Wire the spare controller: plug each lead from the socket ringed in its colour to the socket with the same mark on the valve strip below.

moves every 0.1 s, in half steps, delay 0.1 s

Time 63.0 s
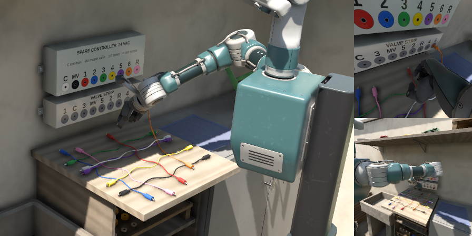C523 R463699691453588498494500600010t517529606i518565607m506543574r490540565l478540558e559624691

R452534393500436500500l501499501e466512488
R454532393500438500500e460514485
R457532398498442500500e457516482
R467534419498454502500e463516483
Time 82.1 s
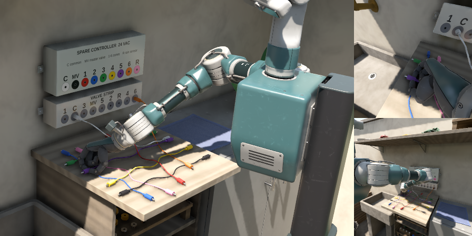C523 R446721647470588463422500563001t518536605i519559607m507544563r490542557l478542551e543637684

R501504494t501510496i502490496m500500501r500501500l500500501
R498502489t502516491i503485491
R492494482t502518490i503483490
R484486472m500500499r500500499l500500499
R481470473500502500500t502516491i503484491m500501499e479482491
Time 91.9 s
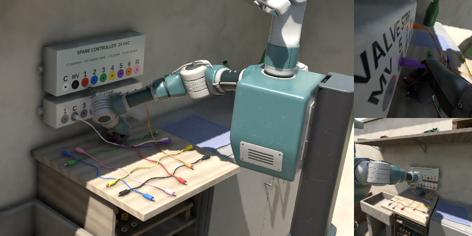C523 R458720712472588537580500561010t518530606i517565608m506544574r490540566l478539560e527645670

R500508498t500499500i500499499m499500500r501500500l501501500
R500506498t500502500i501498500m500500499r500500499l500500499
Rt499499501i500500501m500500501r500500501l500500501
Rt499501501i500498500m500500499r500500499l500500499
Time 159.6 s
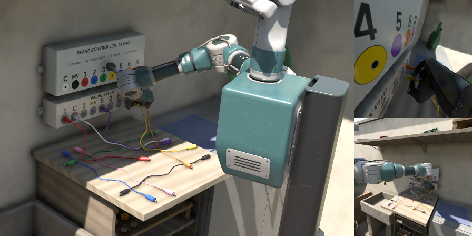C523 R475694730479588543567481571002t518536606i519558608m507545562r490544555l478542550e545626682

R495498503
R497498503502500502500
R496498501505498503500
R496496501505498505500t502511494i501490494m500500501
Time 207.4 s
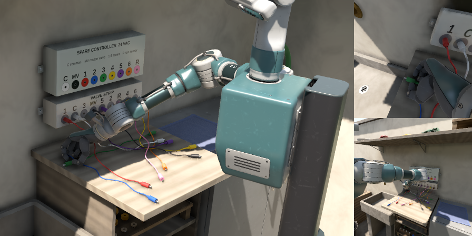C523 R430719657468588465427500568010t518529606i518565608m507543574r490540566l479539559e536638678

R501514496i500498500
Ri500499500
Rt500503499i500497499m500500498r500500498l500500498
Rt500505498i501495498m500500497r500500497
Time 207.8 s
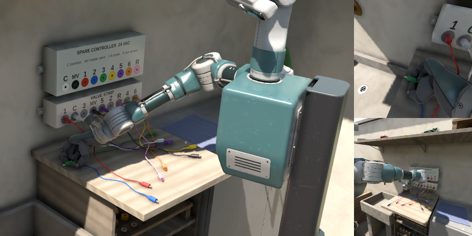C523 R430721657467588466427499568008t518531605i518563607m507543574r490540566l479539559e535640677

Rt500505499i501495499m500500497r500500497l501500497
Rm500500497r500500497
R503504497t500503500i500497500m500500497r500500497l501501498
Rt500504499i500496499m500500497r500500497l500500498
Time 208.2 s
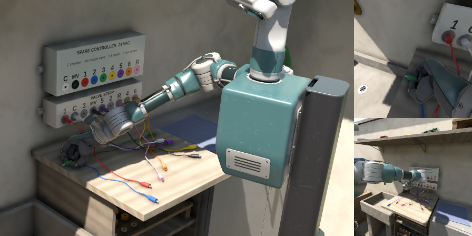C523 R430721657467588466427499568002t519535604i519560606m507543570r490540562l479540556e535640677

Rm500500497r500500497l500500498
Rt500504499m500500497l500500498
R503506497i501496499m500500497r500501497l500501498
hold
Rm500501498l500501498
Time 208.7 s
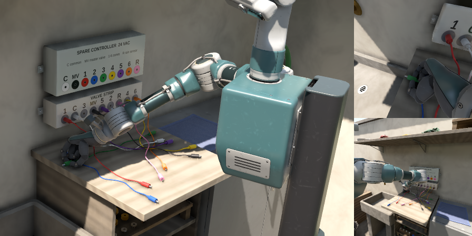C523 R430721657467588466427499568001t518535604i519559606m507543565r490540558l478540553e535640677

Rt500506498i501494498r500502499l500501499
R499502494t501512495i502489495m500501500r500502500
R494496488t501517491i503484491
R485486476m500501500r500501500e481484494
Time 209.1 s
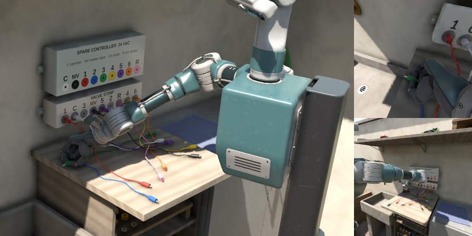C523 R430721657468588466427500568001t518536605i520559606m507544564r490543557l478542551e535640677

R472474461t502518490i503483490e466486486
R461468446t502514493i503486493m500500499r499500499l500500499e459486481
R453468436t501510496i502490496m500500498r499501498l500501499e451494473
R450468431t501507497i502492497e446496467
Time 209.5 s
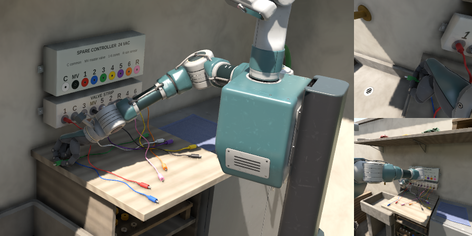C523 R423716648468588466427500568001t518536605i518558607m507545563r490543556l478542551e529638674

R452468432t501508496r500500499e446492465
R455464437i501492496
R458458441
R460458442
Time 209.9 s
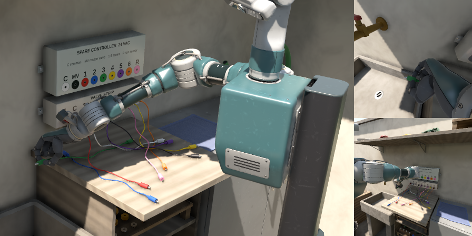C523 R413709634468588466427500568001t518536606i519558608m507545562r490543555l478543550e518636667

R462458442
R464456449e462478467
R471454455
R476450462502498500500
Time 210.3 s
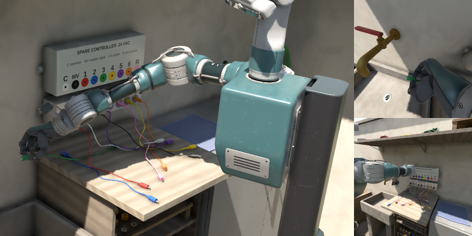C523 R405700623468588466427500568001t518536606i518558608m507545562r490543555l478543550e510633660

R479450465
R480450469500498500500
R481450467
R480452469e481472477
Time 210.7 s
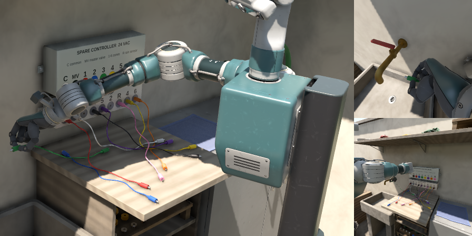C523 R400689616468588465426500567001t518536606i518558608m507545562r490543555l478543550e506628656

R482458471500498500500
R488470479
R495482487
R499490494
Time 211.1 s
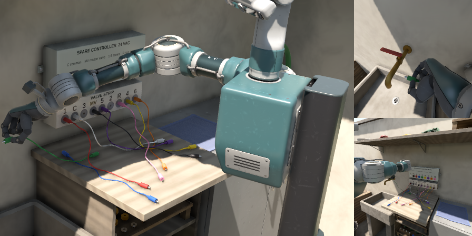C523 R397682611469588465425500567001t518536606i518558608m507545562r490543555l478543550e502623652

hold
hold
hold
R501494496
R499484496
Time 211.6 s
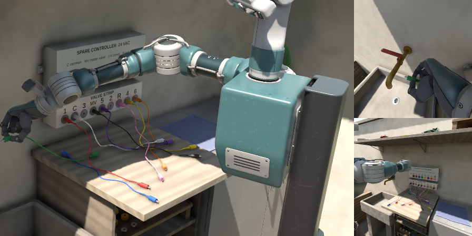C523 R396681611469588465425500567001t518536606i518558608m507545562r490543555l478543550e502622652

R498468491
R498456489
R497448487
R497444487e492468488
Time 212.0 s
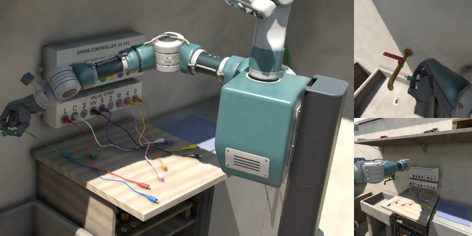C523 R396675610469588465426500567001t518536606i518558608m507545562r490543555l478543550e502620652

R495440487
R497440487502500500500
R497440487
R501442488
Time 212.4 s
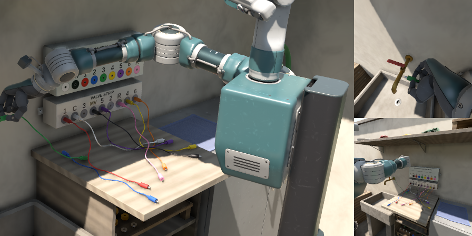C523 R395663607469588465425500567001t518536606i518558608m507545562r490543555l478543550e501613650

R514446491
R532452495
R557458503502500498500e528468529
R575464505503500497500e542466540
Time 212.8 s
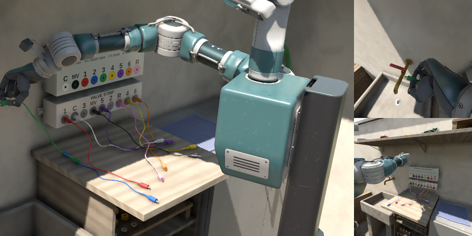C523 R397652606469588465426500567001t518536606i518558608m507545562r490543555l478543550e503608651

R585466507t501509495i502491495m500500501l501499501e548470544
R587468507503500497500t501511494i502490494e550474542
R587470507503500497500t502513493i503488493e550476540
R585474507503500497500t502515492i502486492e551480538
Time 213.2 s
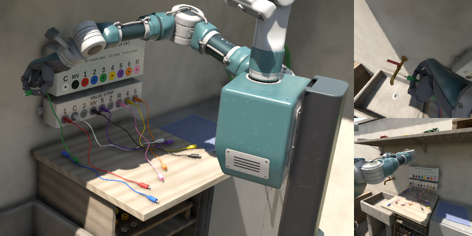C523 R414644608470589467426499567001t517536606i519558607m507545562r490543555l478542551e513601660

R585480507503500495500t502517490i500484490e550482534
R587484507506500493500t505519488i497485490e551482530
R587484507506498493500
R587484507506498493500
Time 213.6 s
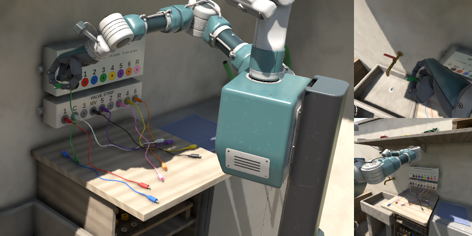C523 R432639611472591470426499567000t515536606i520558607m507545563r490543555l478542551e524596667

R586486509506500493500
R582486508506500493500
R570482506505500495500
R558478505505500495500e539482509
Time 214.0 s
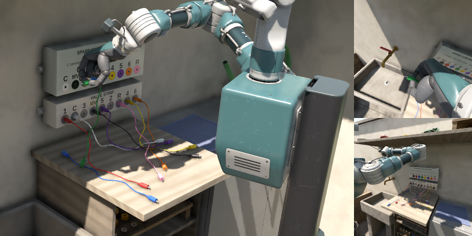C523 R451636613476593473426500567000t518536606i518558607m507545563r490543555l478542551e536594673

R544474504506500493500
R534472504506500493500t502517490i503485491
R530470503505500495500t503515491i503487492
R528470504505500495500t502510495i502491495m500500499l500501499
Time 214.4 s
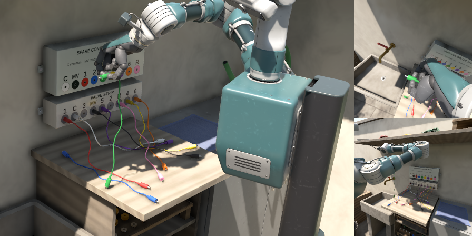C523 R461631615479595477426500567000t518536606i518558607m507545563r490543555l478542551e542590674

R528470504505500495500t501508496i501493496
R528470504505500495500t501508496
R529470507505500497500l500500501
R533474509505500497500
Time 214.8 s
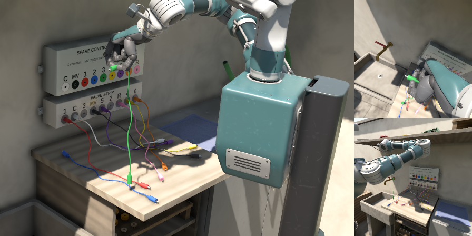C523 R467625617482596480426500567001t518536606i518558608m507545562r490543555l478543550e546587674

R539484517
R543490526500502498500
R546496531
R546496531500504500500e558516517
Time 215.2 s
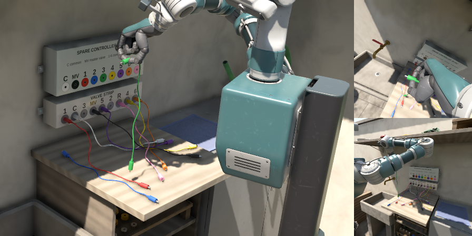C523 R475621621483597482426500567001t518536606i518558607m507545562r490543555l477542551e554588677

R545498529
R540498523
R527498516502502498500
R517498508
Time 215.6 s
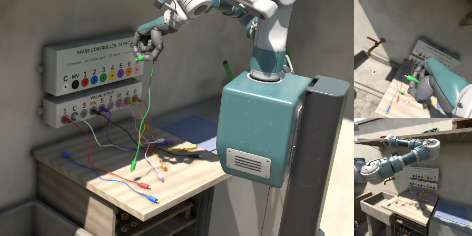C523 R484621628483597482427500569001t518536606i518558607m507545562r490543555l477542551e565592680

R508498502
hold
hold
hold
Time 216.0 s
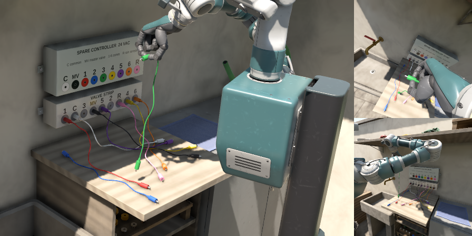C523 R486620630483597483428500569001t518536606i518558607m507545562r490543555l477542551e567593681

hold
hold
R501500494
hold
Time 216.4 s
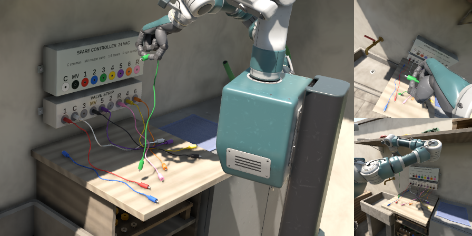C523 R486620630483597483428500569001t518536606i518558607m507545562r490543555l477542551e567593681

hold
hold
hold
hold
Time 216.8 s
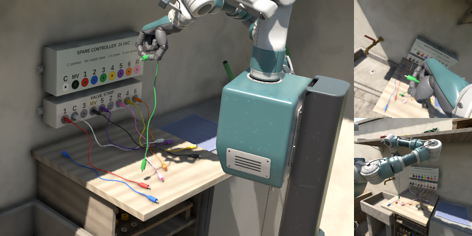C523 R486621630483597483428500569001t518536606i518558607m507545562r490543555l477542551e567593681

hold
hold
hold
hold
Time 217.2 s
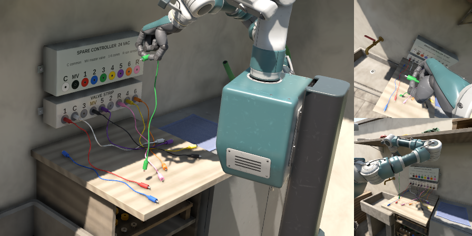C523 R486621630483597483428500569001t518536606i518558607m507545562r490543555l477542551e567593681

hold
hold
hold
hold
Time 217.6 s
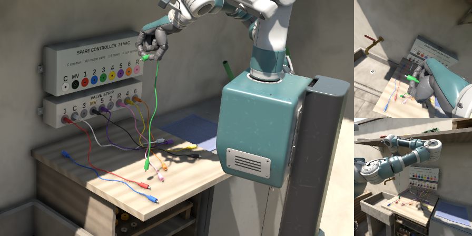C523 R486621630483597483428500569001t518536606i518558607m507545562r490543555l477542551e567593681

hold
hold
hold
hold
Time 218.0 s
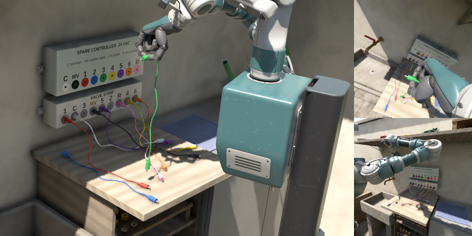C523 R486621630483597483428500569001t518536606i518558607m507545562r490543555l477542551e567593681

hold
hold
hold
hold
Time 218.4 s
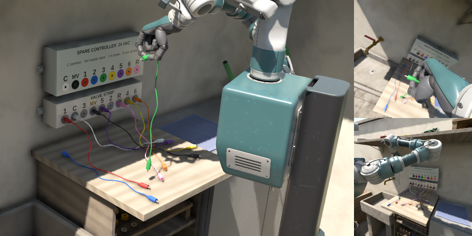C523 R486621630483597483428500569001t518536606i518558607m507545562r490543555l477542551e567593681

hold
hold
hold
R500500498
R500506502498504502500
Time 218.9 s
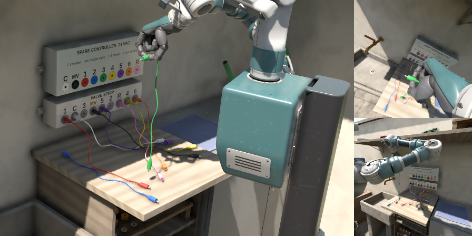C523 R486621630483597483428500569001t518536606i518558607m507545562r490543555l477542551e567593681

R496518507497508503500
R489534520495518505500
R482546533494530507500
R471548549494540509500
